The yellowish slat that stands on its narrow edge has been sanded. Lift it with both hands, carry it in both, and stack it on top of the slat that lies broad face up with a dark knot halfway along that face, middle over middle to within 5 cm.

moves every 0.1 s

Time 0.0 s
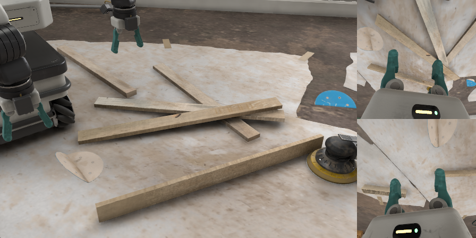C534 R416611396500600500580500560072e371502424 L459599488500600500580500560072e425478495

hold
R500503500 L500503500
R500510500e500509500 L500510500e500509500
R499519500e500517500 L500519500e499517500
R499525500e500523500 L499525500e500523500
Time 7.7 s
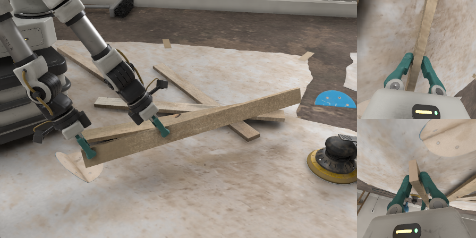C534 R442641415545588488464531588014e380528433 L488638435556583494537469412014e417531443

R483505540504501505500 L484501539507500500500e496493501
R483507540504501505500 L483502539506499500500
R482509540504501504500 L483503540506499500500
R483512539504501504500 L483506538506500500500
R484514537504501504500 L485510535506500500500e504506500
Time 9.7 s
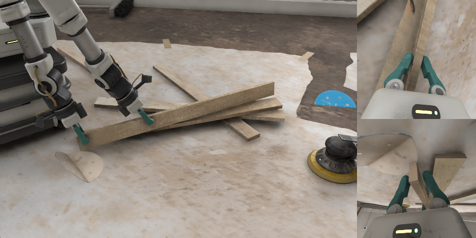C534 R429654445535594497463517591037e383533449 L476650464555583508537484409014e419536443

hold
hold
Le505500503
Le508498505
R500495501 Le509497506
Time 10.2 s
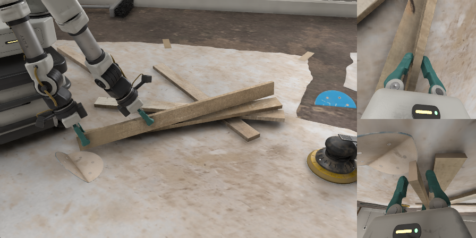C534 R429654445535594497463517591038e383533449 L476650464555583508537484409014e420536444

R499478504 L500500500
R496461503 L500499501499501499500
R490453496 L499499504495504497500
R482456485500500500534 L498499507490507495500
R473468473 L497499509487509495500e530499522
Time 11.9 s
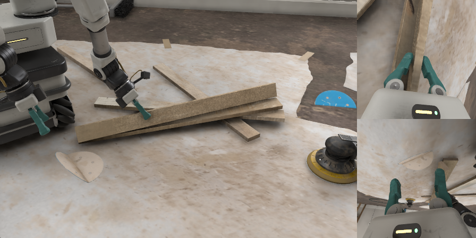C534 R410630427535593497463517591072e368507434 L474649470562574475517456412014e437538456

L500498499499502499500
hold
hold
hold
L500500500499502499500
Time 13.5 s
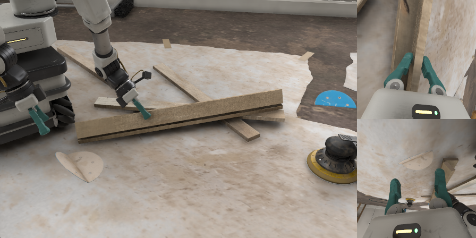C534 R410630427535593497463517591072e368507434 L474649469562572468510452413014e438540457

L500502501498501499540
L500501500499500499540
L500500500500500499540
L500500500500500500540
L500500500500500500520
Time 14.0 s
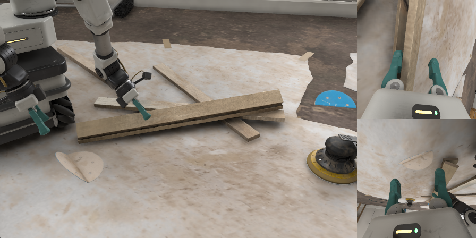C534 R410630427535593497463517591072e368507434 L474649470562570466509451414055e439541457

hold
hold
hold
hold
L500501501
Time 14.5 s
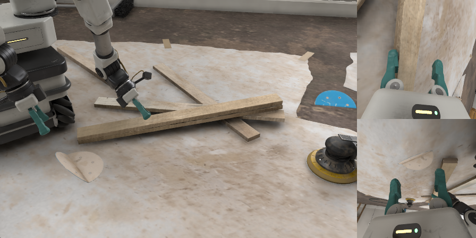C534 R410630427535593497463517591072e368507434 L475649470562570466509451414072e439541457

L499505506
L498509510
L498512509
L499512505
L500509502
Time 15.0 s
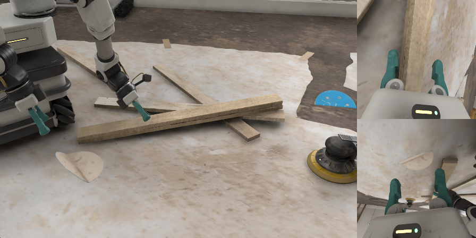C534 R410630427535593497463517591072e368507434 L474653473562570466508450414072e441546458

L500504503
L497500512
L494495523e507499508
L493483524e507489510
L494470517
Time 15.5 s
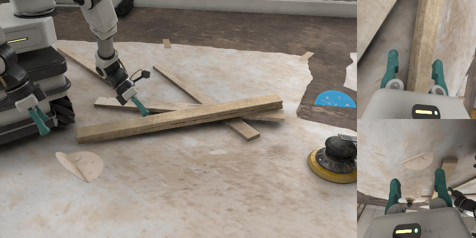C534 R410630427535593497463517591072e368507434 L472653479562570466509451413072e443546461

L496458507
L498451499
L498452496
L498459497
L498476499
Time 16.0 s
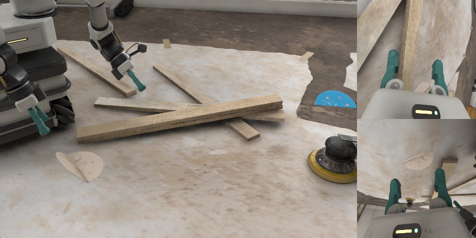C534 R410630427535593497463517591072e368507434 L470629481562570466509451413072e436524461

L499491500
hold
hold
hold
hold
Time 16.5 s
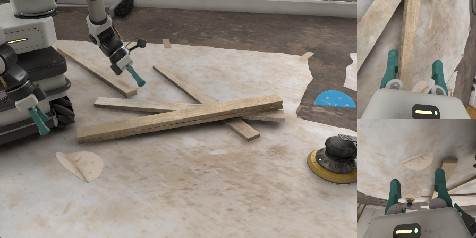C534 R410630427535593497463517591072e368507434 L470626481562570466509451414072e435522461

hold
hold
hold
hold
hold
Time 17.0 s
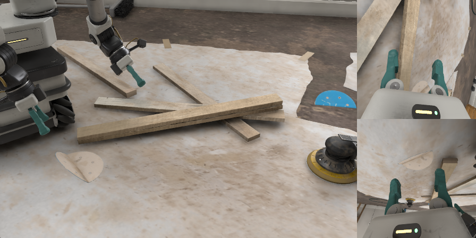C534 R410630427535593497463517591072e368507434 L470626481562570466509451414072e435522461

done
